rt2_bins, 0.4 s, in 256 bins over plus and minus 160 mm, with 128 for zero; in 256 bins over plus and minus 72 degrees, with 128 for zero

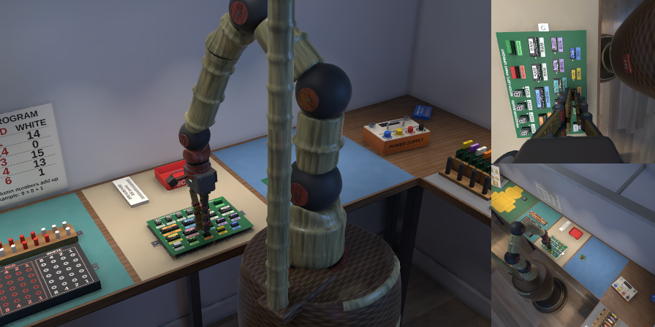R 390 18 57, -5 -1 -100, -96 26 5, 6. Base. Camera -608 888 990, 60 -63 -49, -73 -69 -1

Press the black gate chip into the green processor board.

0 126 127 126 128 128 128 254 128 128 128
